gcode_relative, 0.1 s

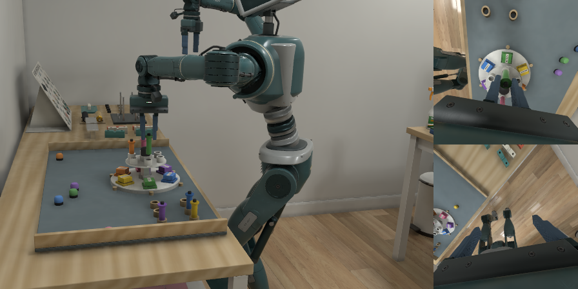R 379 -174 389, 0 0 -100, 0 -100 0, 110. L 289 396 180, -1 0 -100, 89 46 0, 23. Base. Camera -329 1688 557, 29 -92 -27, -95 -31 4

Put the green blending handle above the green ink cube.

T2 G91 G1 X1.1 Y-2.5 Z-5.2 A0.0 B0.0 C0.0 S14.4
